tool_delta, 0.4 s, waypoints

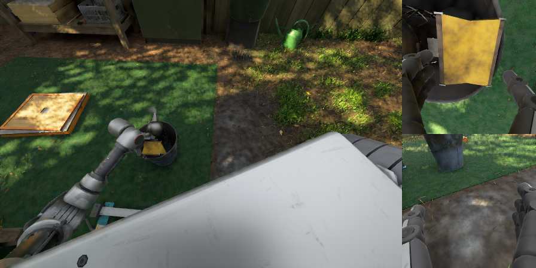R 383 805 238, -86 22 46, 48 3 88, 126, tips 0 -75 145, 23 74 147, 0 74 147, -23 74 147. L -312 705 341, 8 99 12, -3 12 -99, 100, tips 0 59 145, 23 -58 147, 0 -58 147, -23 -58 147. Camera 996, 0 85 52, 100 0 0

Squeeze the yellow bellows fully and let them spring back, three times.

L499502513500500500501t500500500i500500500m500501500r500500500
